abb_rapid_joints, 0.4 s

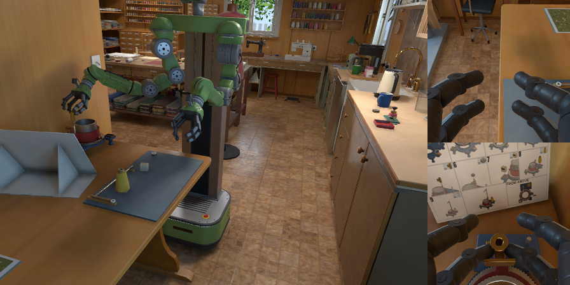R joints 50 -26 78 63 70 -95 71, 522 -471 238, 81 5 -59, 6 -100 -1, 40, tips 18 -28 147, 18 28 147, -18 13 143, -18 -13 143. L joints 0 -21 83 55 20 -73 110, 681 195 277, 82 0 -57, 0 -100 0, 32, tips 18 23 147, 18 -24 147, -18 -24 146, -18 24 147. Torso joints 694. Base. Camera 1633 614 706, -88 -27 -40, -31 95 5
T_ROB_R: MoveAbsJ [50.4,-26.3,77.8,63.0,70.5,-94.9,70.6], vmax, fine, tool0;
T_ROB_R: g_MoveTo 39.8;
T_ROB_R: Set_thumb [18.4,-28.1,146.7];
T_ROB_R: Set_index [18.4,27.6,146.7];
T_ROB_R: Set_middle [-18.4,13.5,143.4];
T_ROB_R: Set_ring [-18.4,-12.7,143.4];
T_ROB_L: MoveAbsJ [-0.3,-20.9,82.8,55.1,20.0,-72.6,110.3], vmax, fine, tool0;
T_ROB_L: g_MoveTo 31.7;
T_ROB_L: Set_thumb [18.2,23.5,146.9];
T_ROB_L: Set_index [18.4,-24.2,146.7];
T_ROB_L: Set_middle [-18.4,-23.6,146.2];
T_ROB_L: Set_ring [-18.4,23.6,146.6];
Set_torso [694.4];
Set_base [0.0,0.0,0.0];

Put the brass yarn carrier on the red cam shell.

T_ROB_R: MoveAbsJ [50.5,-26.4,75.9,62.9,69.8,-92.8,68.2], vmax, fine, tool0;
T_ROB_R: g_MoveTo 40.4;
T_ROB_R: Set_thumb [18.4,-28.9,146.2];
T_ROB_R: Set_index [18.4,27.9,146.8];
T_ROB_R: Set_middle [-18.4,-3.8,134.6];
T_ROB_R: Set_ring [-18.4,4.5,134.7];
T_ROB_L: g_MoveTo 32.1;
T_ROB_L: Set_index [18.4,-24.9,146.0];
T_ROB_L: Set_middle [-18.4,-24.1,146.2];
T_ROB_L: Set_ring [-18.4,23.8,146.7];
Set_base [0.0,0.1,0.0];
